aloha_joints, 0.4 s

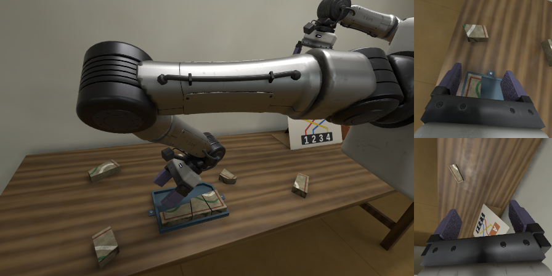R joints 107 18 -84 102 -72 89 -42, 444 24 466, 2 15 -99, 79 60 11, 94. L joints 43 89 -93 130 -145 99 162, 200 544 123, -18 72 -67, 97 25 0, 78. Torso joints 465. Base. Camera -242 557 536, 85 -23 -47, -21 -97 10
[0.745, 1.560, -1.627, 2.272, -2.527, 1.731, 2.833, 0.83, 1.874, 0.317, -1.465, 1.776, -1.252, 1.548, -0.731, 1.00, 0.465, 0.000, 0.000, 0.000]

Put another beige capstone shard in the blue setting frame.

[0.745, 1.552, -1.627, 2.274, -2.525, 1.735, 2.840, 0.83, 1.875, 0.322, -1.466, 1.778, -1.251, 1.551, -0.734, 1.00, 0.465, -0.013, 0.078, -0.003]
